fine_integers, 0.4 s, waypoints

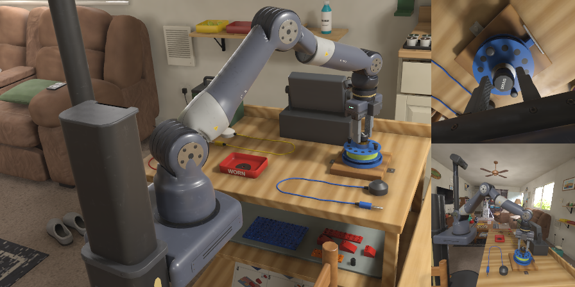R 589 -267 105, 0 0 -100, 94 -34 0, 42. Base. Camera -747 -672 751, 74 52 -43, 54 -84 -9
58876,-26707,10454,-25644,-18085,-3,4179,0,0,0

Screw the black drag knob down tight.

58849,-26710,10473,-15228,-27468,9,4179,0,10,3
